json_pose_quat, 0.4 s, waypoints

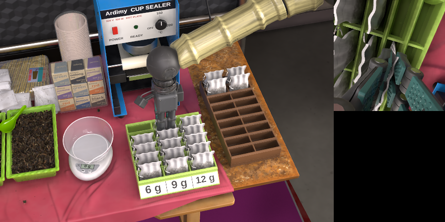R 756 -239 84, 1 0 -100, 66 -75 1, 6. Base. Camera 235 641 1274, 34 -58 -74, -87 -48 -2
{"arm": {"position": [0.756, -0.239, 0.084], "rotation": [0.002, 0.936, 0.353, 0.003], "gripper": 0.006}, "base": [0.000, 0.000, 0.000]}

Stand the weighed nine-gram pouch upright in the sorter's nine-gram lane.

{"arm": {"position": [0.756, -0.239, 0.075], "rotation": [0.002, 0.936, 0.353, 0.004], "gripper": 0.005}}
